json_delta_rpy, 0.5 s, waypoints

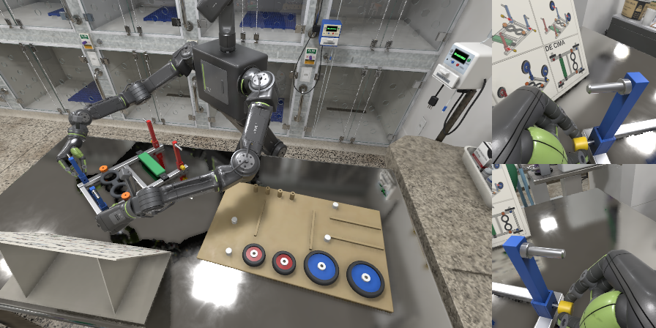R 677 -135 36, 2 69 -72, 100 -2 0, 3, tips 17 32 124, 18 57 126, 7 45 63, -10 43 56, -22 42 51. L 677 123 34, 0 -73 -68, -100 0 0, 3, tips 14 -33 124, 16 -57 125, 7 -45 63, -10 -43 56, -22 -42 51. Base. Camera 698 782 725, -51 -51 -69, -71 70 1

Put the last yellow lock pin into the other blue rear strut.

{"right": {"position": {"x": -0.3, "y": 6.2, "z": -0.5}, "rotation": {"roll": 0.1, "pitch": 0.0, "yaw": 0.1}, "grip": 0.00, "thumb": {"thumb_x": 4.3, "thumb_y": 27.0, "thumb_z": -11.1}, "index": {"index_x": 2.6, "index_y": -26.6, "index_z": -13.5}, "middle": {"middle_x": 0.0, "middle_y": 0.0, "middle_z": -0.1}, "ring": {"ring_x": -0.5, "ring_y": -0.4, "ring_z": 0.1}, "little": {"little_x": 0.3, "little_y": 0.0, "little_z": -0.1}}, "left": {"position": {"x": -1.1, "y": -6.5, "z": -0.4}, "rotation": {"roll": 0.0, "pitch": 0.0, "yaw": -0.1}, "grip": 0.00, "thumb": {"thumb_x": 5.1, "thumb_y": -26.0, "thumb_z": -11.1}, "index": {"index_x": 5.1, "index_y": 27.0, "index_z": -12.9}, "middle": {"middle_x": 0.0, "middle_y": 0.0, "middle_z": -0.1}, "ring": {"ring_x": -0.2, "ring_y": -0.3, "ring_z": -0.1}, "little": {"little_x": 0.4, "little_y": 0.0, "little_z": -0.1}}, "base": {"forward": -0.1, "left": 0.1, "turn_left": 0.0}}
